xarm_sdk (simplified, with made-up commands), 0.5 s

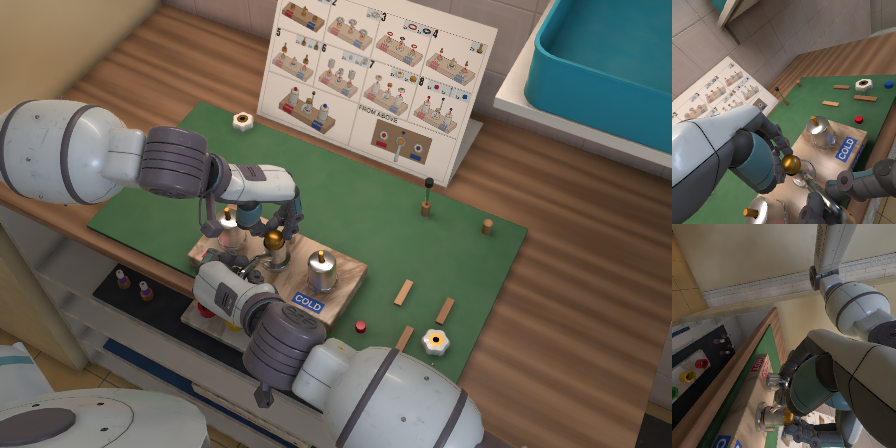R 511 280 109, 60 47 -65, -46 87 20, 7, tips 22 44 152, 30 73 155, 7 69 152. L 593 315 111, 2 1 -100, -99 14 -2, 3, tips 10 -47 150, 34 -76 155, 8 -64 151. Base. Camera 236 -276 1043, 38 46 -80, 76 -65 -1
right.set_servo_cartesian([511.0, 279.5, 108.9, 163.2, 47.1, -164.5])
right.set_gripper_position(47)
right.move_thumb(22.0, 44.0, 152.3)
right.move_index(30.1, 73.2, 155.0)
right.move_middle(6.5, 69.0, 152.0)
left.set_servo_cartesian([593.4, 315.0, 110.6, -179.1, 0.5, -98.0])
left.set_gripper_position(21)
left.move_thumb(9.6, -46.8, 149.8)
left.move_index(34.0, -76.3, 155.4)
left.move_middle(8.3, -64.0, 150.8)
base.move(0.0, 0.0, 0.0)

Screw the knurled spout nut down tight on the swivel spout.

right.set_servo_cartesian([508.3, 274.4, 110.0, 163.4, 47.2, -159.3])
right.set_gripper_position(0)
right.move_thumb(27.0, 67.1, 144.3)
right.move_index(29.1, 60.3, 150.0)
right.move_middle(6.3, 65.6, 150.6)
left.set_servo_cartesian([589.1, 308.3, 111.0, -179.3, 0.5, -97.2])
left.set_gripper_position(196)
left.move_thumb(18.0, -31.8, 152.7)
left.move_index(34.3, -85.0, 154.6)
left.move_middle(9.4, -84.7, 154.3)
base.move(0.1, 0.1, 0.0)
